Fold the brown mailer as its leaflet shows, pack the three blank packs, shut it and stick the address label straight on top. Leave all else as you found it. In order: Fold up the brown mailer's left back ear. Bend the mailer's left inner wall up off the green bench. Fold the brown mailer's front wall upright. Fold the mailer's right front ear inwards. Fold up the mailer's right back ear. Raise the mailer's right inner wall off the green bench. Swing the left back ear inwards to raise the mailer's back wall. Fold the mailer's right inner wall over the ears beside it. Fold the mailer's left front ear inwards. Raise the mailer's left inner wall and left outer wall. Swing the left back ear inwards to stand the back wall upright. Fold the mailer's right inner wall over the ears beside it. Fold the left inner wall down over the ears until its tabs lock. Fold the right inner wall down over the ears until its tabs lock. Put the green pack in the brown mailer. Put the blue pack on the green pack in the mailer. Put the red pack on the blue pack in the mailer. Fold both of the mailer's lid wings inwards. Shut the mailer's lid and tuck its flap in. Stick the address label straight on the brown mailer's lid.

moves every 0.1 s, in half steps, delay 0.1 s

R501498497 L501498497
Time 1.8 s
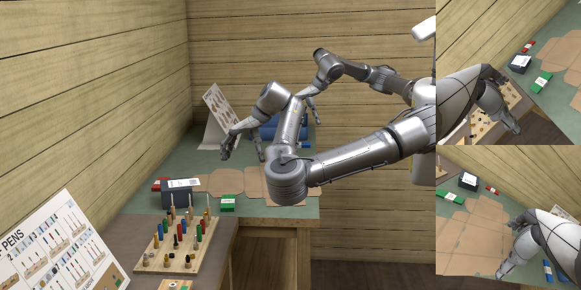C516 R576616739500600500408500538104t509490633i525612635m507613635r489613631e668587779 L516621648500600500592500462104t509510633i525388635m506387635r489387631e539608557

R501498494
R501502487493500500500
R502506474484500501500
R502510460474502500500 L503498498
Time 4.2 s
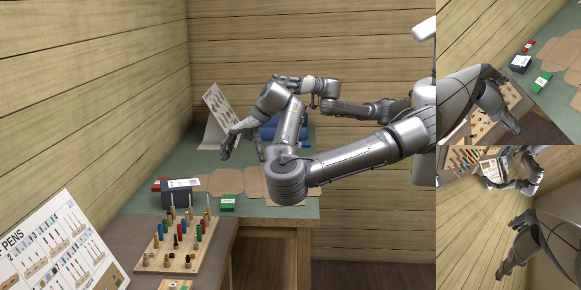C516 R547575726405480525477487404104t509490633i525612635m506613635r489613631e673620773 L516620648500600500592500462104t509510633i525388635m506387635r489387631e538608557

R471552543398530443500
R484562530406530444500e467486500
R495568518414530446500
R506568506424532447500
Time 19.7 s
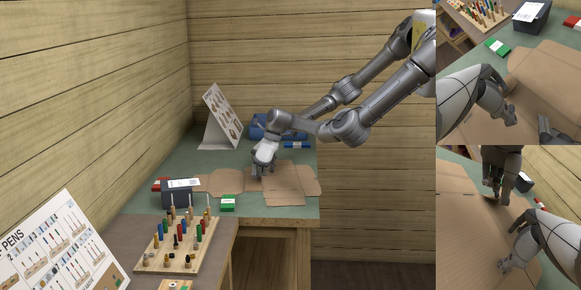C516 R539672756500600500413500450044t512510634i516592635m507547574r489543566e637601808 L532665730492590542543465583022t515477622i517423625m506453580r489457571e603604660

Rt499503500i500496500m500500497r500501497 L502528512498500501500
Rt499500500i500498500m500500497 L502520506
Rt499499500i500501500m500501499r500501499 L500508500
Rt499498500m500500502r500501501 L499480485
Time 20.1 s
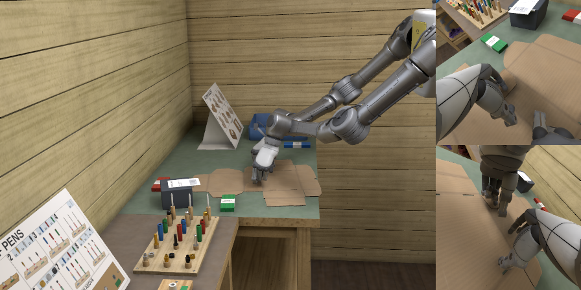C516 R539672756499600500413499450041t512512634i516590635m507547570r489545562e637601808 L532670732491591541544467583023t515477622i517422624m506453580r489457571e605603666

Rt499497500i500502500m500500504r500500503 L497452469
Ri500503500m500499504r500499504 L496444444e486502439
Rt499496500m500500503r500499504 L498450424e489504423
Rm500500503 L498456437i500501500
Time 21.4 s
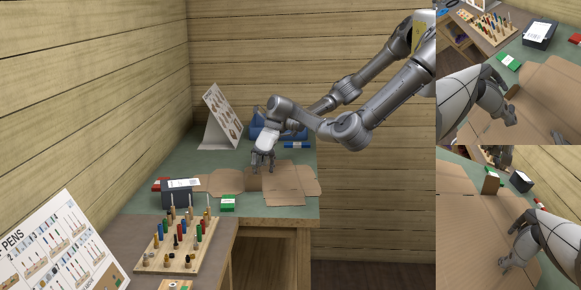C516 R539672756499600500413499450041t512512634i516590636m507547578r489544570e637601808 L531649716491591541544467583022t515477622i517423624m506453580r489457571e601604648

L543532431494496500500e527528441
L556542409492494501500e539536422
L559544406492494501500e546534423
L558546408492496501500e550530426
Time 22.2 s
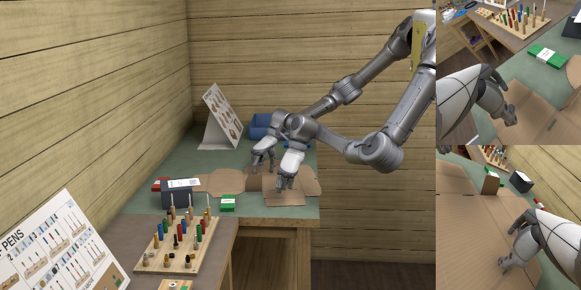C516 R539672756499600500413499450041t512511634i516590636m507547578r489544570e637601808 L551665684488594531539476589022t515477622i517423624m506453580r489457571e619615620

L514512476
hold
hold
hold
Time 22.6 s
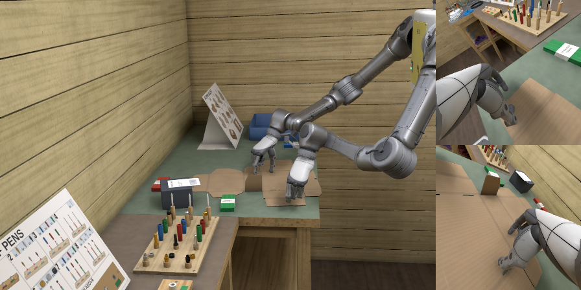C516 R539672756499600500413499450041t512511634i516590636m507547578r489544570e637601809 L556668676487595528537478590022t515477622i517423624m506453580r489457571e624616614

hold
L501516502
L500530504
L501528504
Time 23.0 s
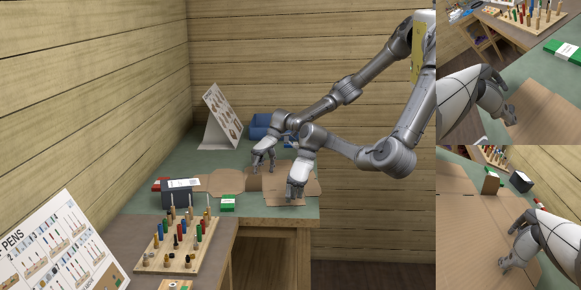C516 R539672756499600500413499450041t512511634i516590636m507547578r489544570e637601809 L556670676487595528537478590022t515477622i517423624m506453580r489457571e624616615

L501518504
L500508506
L500502511
L502500512i500499500
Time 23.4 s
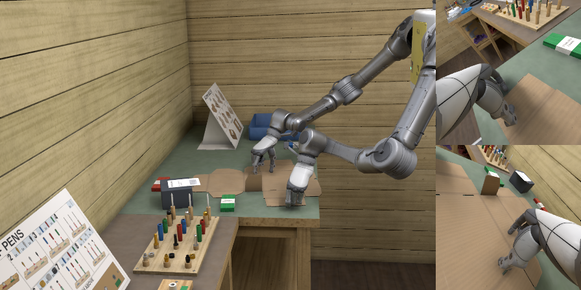C516 R539672756499600500413499450041t512511634i516590636m507547578r489544570e637601808 L556674677487595528537478590022t515477622i517423623m506453580r489457571e625617616

L502500510
L501496504511500500500
L499494498523500500500e512496470
L499490496527502499500
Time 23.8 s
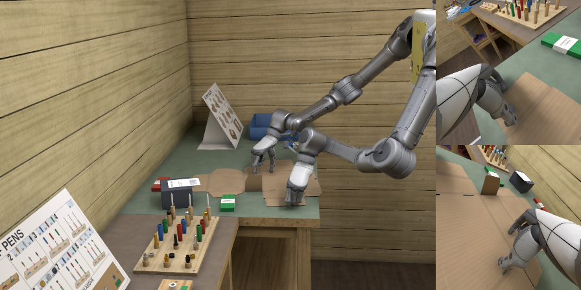C516 R539672756499600500413499450041t512511634i516590636m507547578r489544570e637601808 L556674679487594531537476590023t515477622i517421624m506453580r489457571e625618617

L499486496527502499500
L502486499517500500500i500502500
L501486502i500503500
L501484504
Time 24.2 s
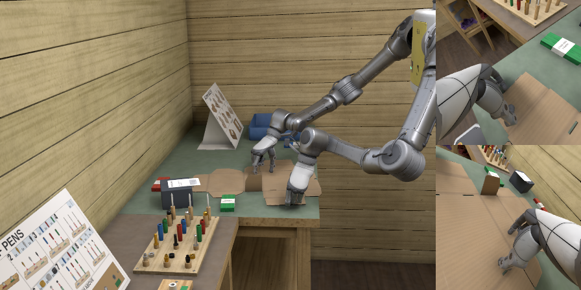C516 R539672756499600500413499450042t512511634i516590636m507547578r489544570e637601808 L556671679488588547537461584024t515477622i517420624m506453580r489457571e629617610

L500480506i501504499
L500474511i501505499
L500470517
L501468527i501506498e482496515
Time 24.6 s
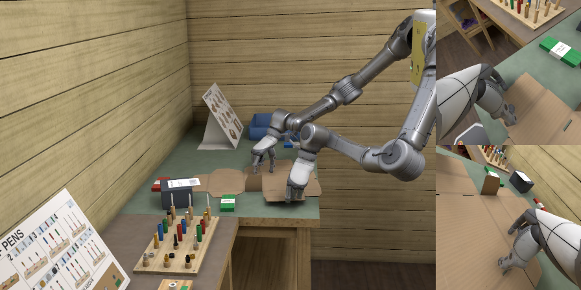C516 R539672756499600500413499450042t512511634i516590636m507547578r489544570e637601808 L556667680487588547537460584024t515476622i516420624m506453580r489457571e628617610

L502472533e480496520
L502480540i501508498e482500526
L503488542
L503496544i501507500
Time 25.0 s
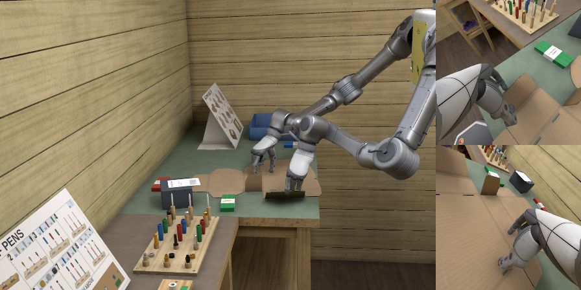C516 R539672756499600500413499450042t512511634i516590636m507547578r489544570e637601808 L556660684487588546537461585023t515477622i517421622m506453580r489457571e625616613

L504502545i500505502
L505504547
L507504542i498496506
L506502515i498492506
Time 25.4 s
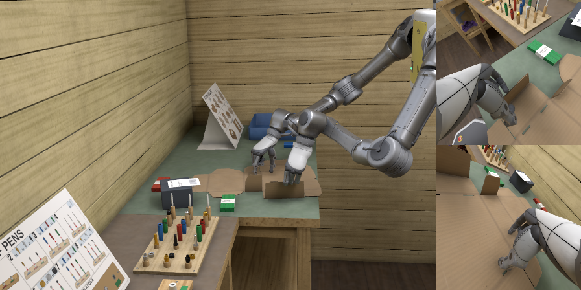C516 R539672756499600500413499450042t512511634i516590636m507547578r489544570e637601808 L556658692487588546537461584018t515477622i519432619m506453580r489457571e622617620

L501492485502500499500i499496502
L498486467i499497501e500490470
L498476465i500498500
L499450473
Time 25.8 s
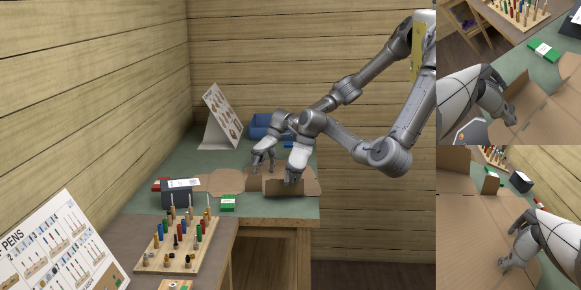C516 R539672756499600500413499450042t512511634i516590636m507547578r489544570e637601808 L557657691488587547537460584023t515477622i517422626m506453580r489457571e623617618

L501432485i500500499
L500450494i500501499
Li500501499
hold
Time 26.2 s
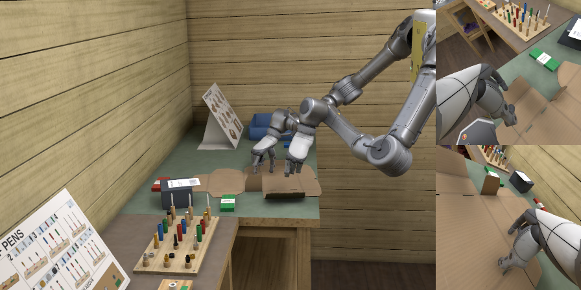C516 R539672756499600500413499450042t512511634i516590636m507547578r489544570e637601808 L557646687488587547537460584023t515477622i517422625m506453580r489457571e621615615

Li500500499
hold
R504508500
R504500500
R504494500m500500501r500499501
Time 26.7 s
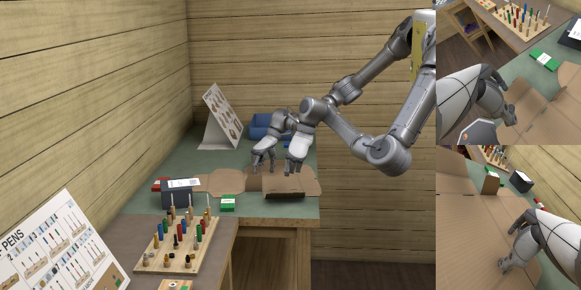C516 R540672756499600500413499450045t512508634i516591636m507547578r489544570e637601809 L556646687488587547537460584023t515477622i517422623m506453580r489457571e621615616

R504486499i500505499m500500502r500499502
R504470499t500499500 L504496499
R504460499i500501500
R502472499
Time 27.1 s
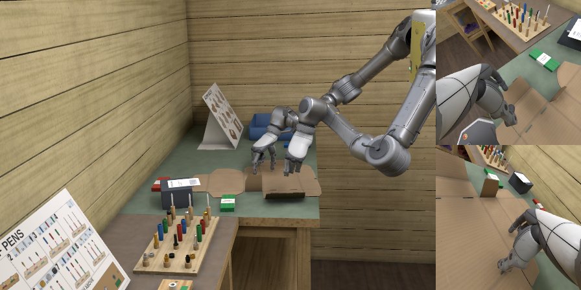C516 R540668756500600500413500450049t511507634i516596635m507547580r489543571e638600810 L556646687488587547537460584023t515477622i517422623m506453580r489457571e621615616

hold
hold
R502498499
R510498498500504500500t500501500 L500500504498504501500t500502500i500498500
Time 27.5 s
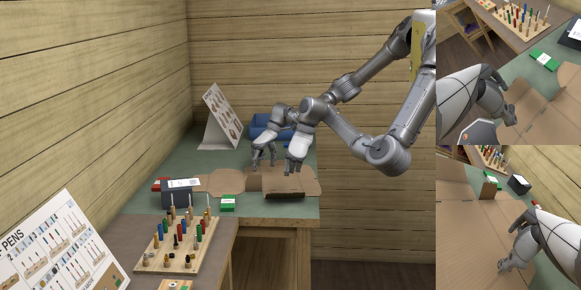C516 R540665756500600500413500450049t511507634i516596636m507547580r489543572e637599811 L556646687488587547537460584023t515477622i517422623m506453580r489457571e621615616

R548494491500526506500t501504496i500496497 L492500524496528506500t499505501i499495501e473480495
R586488483500550511500t502507493i500493494 L484500549492554512500t498508504i499492504e457468492
R606486480501562515500t502509491i500491491 L481500558488566515500t497513508i499490508e452464496
R608486481501566515500t502509492i500491491 L479500559489568517500t497511509i500490509e453462500
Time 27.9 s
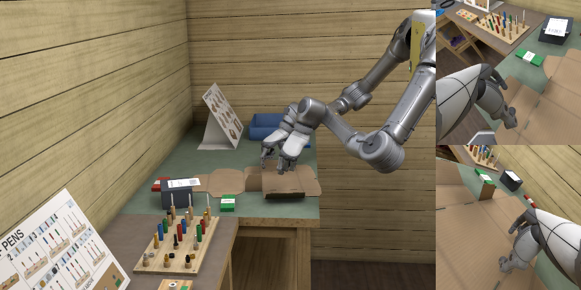C516 R551664754495600500404495473039t513513629i516589631m507547580r489543572e649608811 L554647694495589545560467573033t514483625i516415627m506453580r489457571e616611615

R606488480501566515500t502509495i501491494 L477500560491568516500t498511507i501495507e456462503
R604488481503566514500t499501501i500499500 L477502560491568516500t499504503i501496503e456462508
R606488480502566512500t500507500i501492498m500500497r500501497 L478502561491568516500e455462512
R601494480502562512500t499496500i500497499m500500499r500501500 L478500561490568514500t500499500e457462516
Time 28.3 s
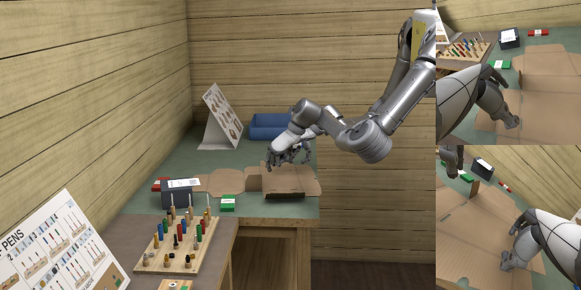C516 R574661750485599505403485521028t515520624i517581625m507547580r489543571e674625796 L549648707506593536591480536049t511495634i516406635m506453580r489457571e606603616

R577530484503546509500t500499498i500499499m500500501r500500501 L478500561490568514500e458460520
R550562490504530505500t500499499i500502501 L480500563491568516500e458460524
R524550495503514501500t501503499i500501500m500500501 L481500565491566516500e457458529
R508518497500504500500t501503500 L479500565491568516500
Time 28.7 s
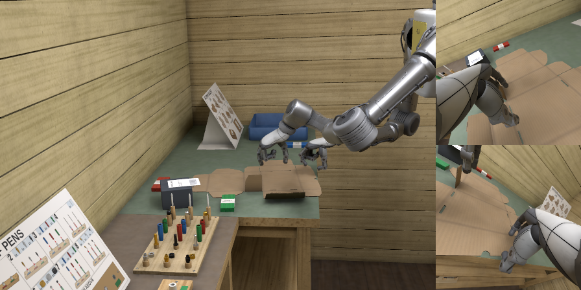C516 R588668748482598510415479549026t515521623i517578624m507547580r489544572e690632781 L545648720511597524599492488049t511494634i517405635m506453580r489457571e597595621

R503502501t500506499i501493498m500500499r500500499 L479500563490568514500
Rt500501500i500499500m500500499 L482502560490568514500
Ri500502501m500500501 L487510552491568516500
Rm500500501 L493524539491568516500e467452544
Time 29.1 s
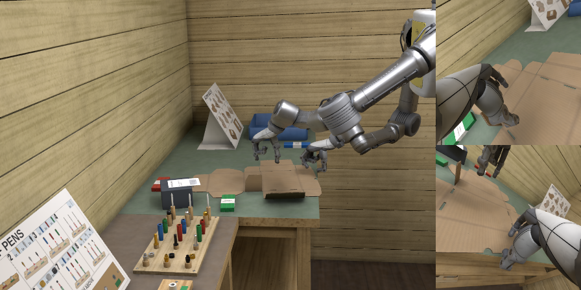C516 R588669748482598510415479549021t515525622i517575623m507547580r489544571e691632780 L540650733509599510581498441049t511494634i517405635m506453580r489457571e588585629

Rr500500501 L497540520490566514500e472452540
L499552509492562514500e479462542
L501558502495540510500e494492536
L501558497e508520527
